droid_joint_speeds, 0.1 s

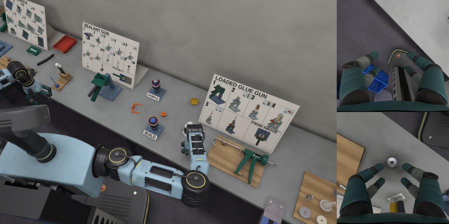R joints 74 107 -101 115 83 -65 -90, 293 -488 38, 0 0 -100, -17 98 1, 38, tips 19 -27 131, 19 27 131, -19 27 131, -19 -26 131. L joints 122 74 -121 114 -82 87 -32, 421 327 191, 0 0 -100, 34 -94 0, 59, tips 19 37 131, 19 -38 131, -19 -37 131, -19 37 131. Torso joints 655. Base. Camera -160 -485 1180, 50 12 -86, 15 -99 -5

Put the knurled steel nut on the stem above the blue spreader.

[-0.05, -0.05, -0.08, -0.07, -0.03, 0.13, -0.01, 0.66, 0.000, 0.000, 0.000, 0.000, 0.000, 0.000, 0.000, 0.000, 0.000, 0.000, 0.000, 0.000, 0.00, 0.00, 0.00, 0.00, 0.00, 0.00, 0.00, 0.48, 0.000, 0.000, 0.000, 0.000, 0.000, 0.000, 0.000, 0.000, 0.000, 0.000, 0.000, 0.000, 0.000, 0.000, 0.000, 0.00]
